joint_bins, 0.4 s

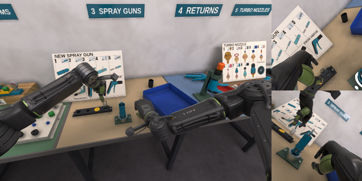R joints 95 40 -121 123 0 -71 110, 535 -112 839, 57 7 -82, 81 11 57, 4, tips 15 33 124, 16 60 125, 6 44 74, -10 40 66, -21 40 59. L joints 82 19 -72 74 52 -75 44, 636 53 882, 1 1 -100, -99 17 -1, 22, tips 15 -21 124, 15 -73 126, 7 -43 74, -10 -40 66, -21 -39 60. Torso joints 298. Base. Head -11 35. Camera 109 -18 1283, 80 -16 -58, -20 -98 0

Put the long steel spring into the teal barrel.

128 128 128 128 128 128 128 10 128 128 128 128 128 128 128 128 128 128 128 128 128 128 128 120 128 126 127 122 135 130 51 128 126 128 127 130 128 128 128 128 128 128 128 128 128 128 128 128 128 128 128 128
